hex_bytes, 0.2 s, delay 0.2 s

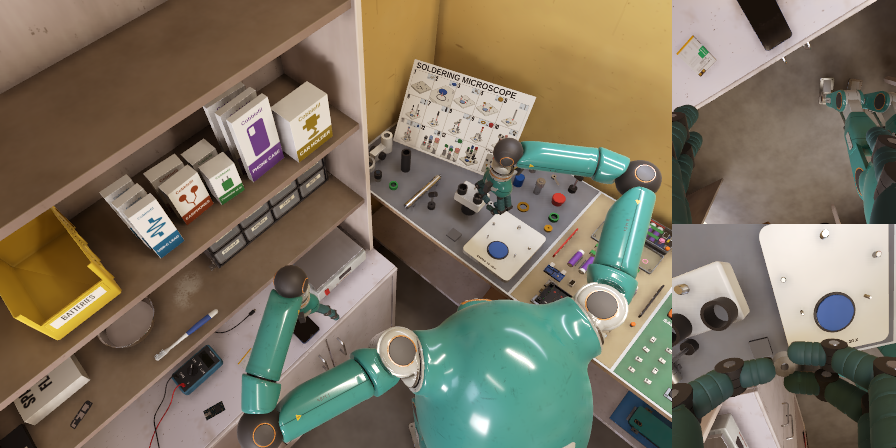R 347 1185 809, -2 100 0, 53 1 -84, 6, tips 0 -14 129, 12 11 131, -12 7 130. L -178 1145 451, 0 100 0, 98 0 19, 126, tips 0 75 145, 12 -74 147, -12 -74 147. Base. Camera 1350, -8 84 54, 100 9 0

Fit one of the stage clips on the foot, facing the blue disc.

805830A2A7F17FE83FFFF800800800800800800800800800800800800800800800000800800800800800800800800800800800800
